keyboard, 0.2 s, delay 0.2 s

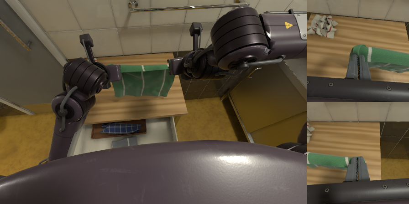R 85 355 354, -19 69 70, 97 2 25, 2. L -164 368 327, -8 71 70, 99 0 11, 2. Base. Camera 784, 0 88 47, 100 0 0

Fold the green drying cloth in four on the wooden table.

R> f10 k2 q1 L> f13 w1 k2
